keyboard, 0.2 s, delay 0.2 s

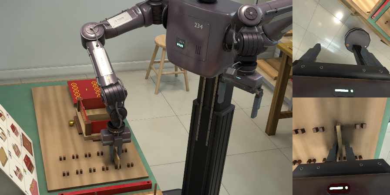R -57 1070 1441, 0 100 0, 96 0 29, 20. L 324 679 1202, 0 100 0, -74 0 68, 110. Base. Camera 1103, 3 48 87, 100 -6 0

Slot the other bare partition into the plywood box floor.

R> x20
